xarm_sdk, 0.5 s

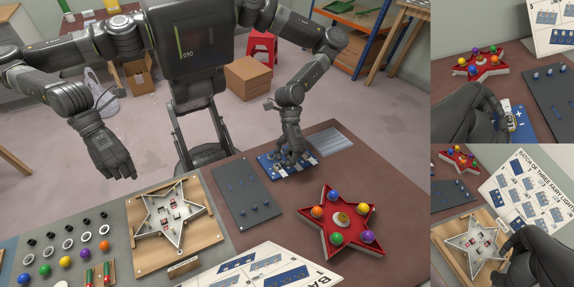R 397 -329 952, 0 0 -100, 94 34 0, 17, tips 15 24 124, 15 69 125, 7 43 74, -10 40 66, -21 39 60. L 467 121 819, 5 -41 -91, -99 -13 0, 0, tips 17 -38 107, 19 -54 109, 7 -43 69, -10 -41 61, -21 -40 55. Base. Camera 817 -205 1420, -65 20 -74, 37 93 -8
right.set_servo_cartesian([397.2, -328.8, 952.0, -179.9, -0.2, 110.1])
right.set_gripper_position(147)
right.move_thumb(15.1, 24.5, 124.4)
right.move_index(15.5, 69.0, 125.4)
right.move_middle(6.7, 43.3, 73.6)
right.move_ring(-9.5, 40.0, 66.3)
right.move_little(-21.5, 39.0, 59.5)
left.set_servo_cartesian([467.0, 121.4, 819.2, -180.0, -24.6, -82.7])
left.set_gripper_position(0)
left.move_thumb(17.2, -37.6, 106.9)
left.move_index(18.8, -53.6, 108.6)
left.move_middle(6.7, -43.4, 68.8)
left.move_ring(-9.7, -40.9, 61.0)
left.move_little(-21.3, -39.8, 55.3)
base.move(0.0, 0.0, 0.0)

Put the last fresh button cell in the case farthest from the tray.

right.set_servo_cartesian([397.2, -328.8, 951.9, -179.8, -0.2, 110.1])
right.move_thumb(15.3, 24.8, 124.4)
right.move_index(15.4, 68.9, 125.3)
right.move_middle(6.7, 43.4, 73.8)
right.move_ring(-9.6, 40.0, 66.5)
right.move_little(-21.3, 39.1, 59.5)
left.set_servo_cartesian([464.3, 109.8, 811.5, -179.7, -25.0, -83.3])
left.move_thumb(17.7, -41.1, 105.2)
left.move_index(19.1, -50.9, 107.2)
left.move_middle(6.6, -43.4, 68.9)
left.move_ring(-9.8, -40.6, 61.1)
left.move_little(-21.0, -39.8, 55.2)
base.move(0.1, -0.1, 0.0)
